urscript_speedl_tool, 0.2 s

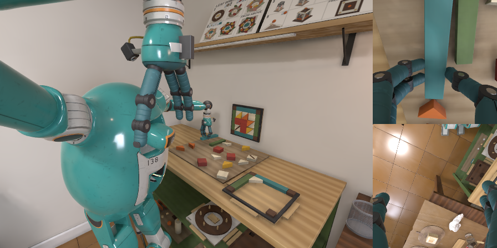R -33 83 292, 0 100 0, 40 0 92, 126, tips 0 -75 146, 12 74 147, -12 74 147. L 149 466 1244, 0 100 0, 52 0 -85, 25, tips 0 22 145, 12 -20 147, -12 -20 147. Base. Camera 534, 0 28 96, 100 0 0

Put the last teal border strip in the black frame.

speedl(in_tool([0.000, 0.000, 0.000, 0.00, 0.00, 0.00]), a=5) # right
rq_move(0) # right
set_thumb([0.000, 0.000, 0.000]) # right
set_index([0.000, 0.000, 0.000]) # right
set_middle([0.000, 0.000, 0.000]) # right
speedl(in_tool([0.002, 0.003, -0.020, 0.00, 0.00, 0.00]), a=5) # left
rq_move(234) # left
set_thumb([0.000, 0.000, 0.000]) # left
set_index([0.000, 0.000, 0.000]) # left
set_middle([0.000, 0.000, 0.000]) # left
set_base([0.000, 0.000, 0.00])
